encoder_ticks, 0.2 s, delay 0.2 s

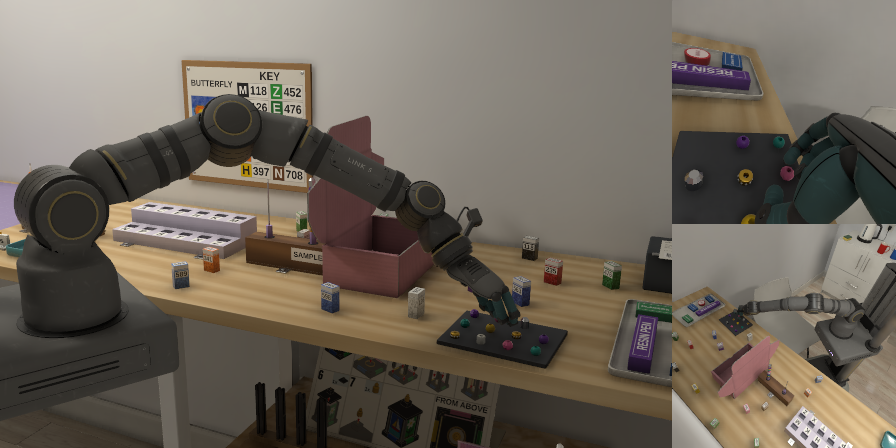R joints -2 66 -39 64 -5 33 104, 621 -288 41, 41 -7 -91, -18 -98 -1, 14, tips 14 21 90, 14 58 91, 5 36 63. Torso joints 502. Base. Camera -170 -1005 498, 54 80 -28, 83 -56 -1
2025,2796,1608,2775,1993,2427,3227,14,14,21,90,14,58,91,5,36,63,502,0,0,2048

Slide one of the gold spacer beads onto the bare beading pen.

2048,2828,1616,2720,1998,2440,3227,14,14,21,90,13,59,91,5,36,62,502,0,0,2048
